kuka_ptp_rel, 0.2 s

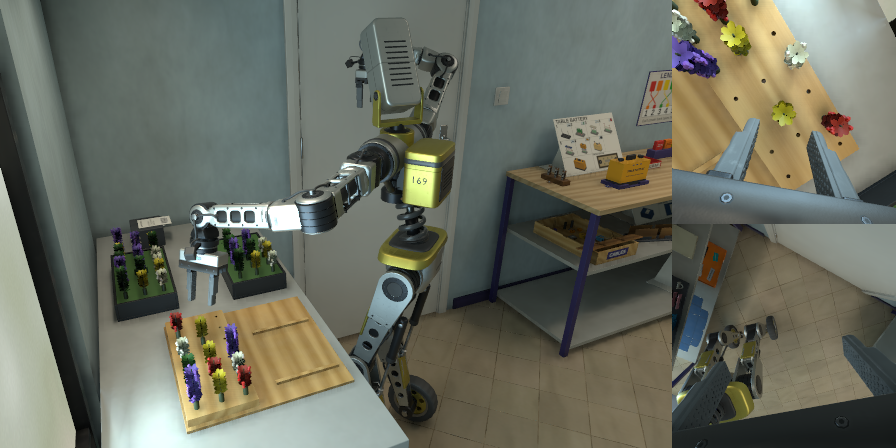R joints 10 129 17 104 -44 103 -158, 297 -358 475, 0 0 -100, 0 -100 0, 110. L joints 92 97 -101 94 74 -81 94, 308 612 157, -3 26 -97, 100 10 0, 48. Torso joints 457. Base. Camera -467 1410 839, 41 -81 -41, -89 -45 0

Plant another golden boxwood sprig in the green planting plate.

L: PTP_REL {A1 -0.72, A2 -0.27, A3 -0.68, A4 -0.78, A5 0.09, A6 1.49, A7 -0.13}
